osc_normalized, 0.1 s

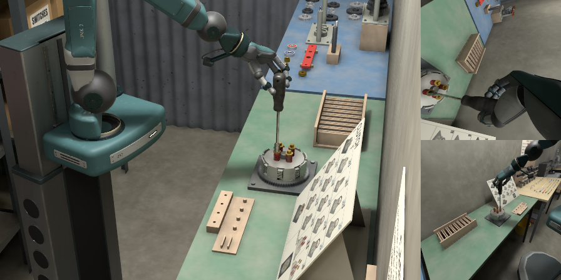R 429 291 284, 65 -10 -75, 14 99 0, 32, tips 15 22 124, 24 68 126, 7 70 125. Base. Camera 1182 -1097 1041, -50 71 -50, 83 56 -2

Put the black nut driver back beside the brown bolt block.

[0.000, 0.000, 0.000, 0.000, 0.000, 0.000, 0.73, 0.000, 0.007, 0.000, 0.000, -0.011, 0.000, 0.000, -0.009, 0.000, 0.000, 0.000, 0.000]
